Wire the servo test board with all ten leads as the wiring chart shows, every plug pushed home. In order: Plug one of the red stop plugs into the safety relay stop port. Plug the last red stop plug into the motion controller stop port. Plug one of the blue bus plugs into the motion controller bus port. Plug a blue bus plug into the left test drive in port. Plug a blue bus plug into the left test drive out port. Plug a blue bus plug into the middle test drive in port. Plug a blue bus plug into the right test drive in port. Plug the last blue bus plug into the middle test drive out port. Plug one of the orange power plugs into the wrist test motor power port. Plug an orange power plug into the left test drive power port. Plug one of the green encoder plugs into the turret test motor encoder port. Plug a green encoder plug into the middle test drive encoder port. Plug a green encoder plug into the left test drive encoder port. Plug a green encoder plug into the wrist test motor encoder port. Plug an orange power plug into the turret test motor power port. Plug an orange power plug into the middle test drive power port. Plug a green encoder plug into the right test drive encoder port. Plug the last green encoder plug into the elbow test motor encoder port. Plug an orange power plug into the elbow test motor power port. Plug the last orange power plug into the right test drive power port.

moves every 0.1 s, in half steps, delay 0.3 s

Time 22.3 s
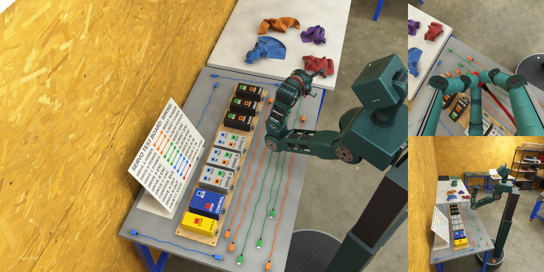C551 R588780528543580543481554418004t500496647i511507650m488507650e559811491

R419476490508458502500i476493485m524493485
R415484491508454502500i476493485m524493485
R412490492508450502500i476493485m524493485
R414498493508448500500i476493485m524493485
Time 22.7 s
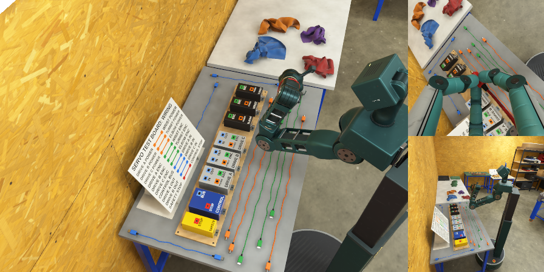C551 R572773525524580555500557418004t500496647i511507650m488507650e549803486

R418502494506450500500i476493485m524493485
R424504496504450499500i476493485m524494485
R427504499505450497500i476493485m524494485
R434504499506450495500i476493485m524493485
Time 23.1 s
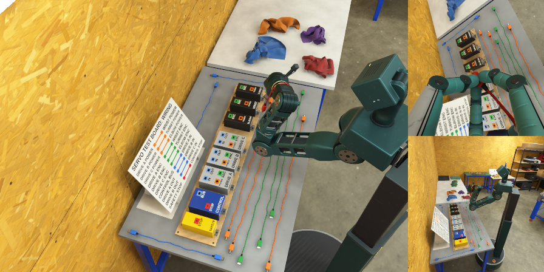C551 R553772524502576565529562427004t500496647i511507650m488507650e545803480

R438504498507452496500i476493485m524494485
R445502496507448496500i476493485m524494485
R450502493505444497500i476493485m524494485
R460502488502440499500i476493485m524494485
